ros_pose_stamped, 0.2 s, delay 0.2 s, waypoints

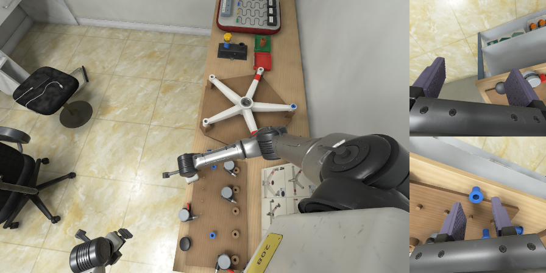R 369 -159 68, 0 0 -100, 88 -48 0, 42. L 393 217 168, 0 0 -100, 0 -100 0, 94. Base. Head -52 66. Camera 197 -47 951, 25 -32 -91, -79 -62 0
right_pose: {position: {x: 0.3688, y: -0.1595, z: 0.0682}, orientation: {x: 0.861, y: 0.509, z: 0.000, w: 0.002}}
right_gripper: {position: 0.0424}
left_pose: {position: {x: 0.3929, y: 0.2170, z: 0.1676}, orientation: {x: -1.000, y: 0.000, z: 0.000, w: 0.000}}
left_gripper: {position: 0.0940}
base: {forward: 0.0000, left: 0.0000, turn_left: 0.000}
head: {pan: -0.907, tilt: 1.152}

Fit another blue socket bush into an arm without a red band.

right_pose: {position: {x: 0.3675, y: -0.1563, z: 0.0397}, orientation: {x: 0.861, y: 0.509, z: 0.000, w: 0.002}}
left_pose: {position: {x: 0.3929, y: 0.2168, z: 0.1676}, orientation: {x: -1.000, y: 0.000, z: 0.000, w: 0.000}}
base: {forward: -0.0001, left: 0.0003, turn_left: 0.000}
head: {pan: -0.897, tilt: 1.152}
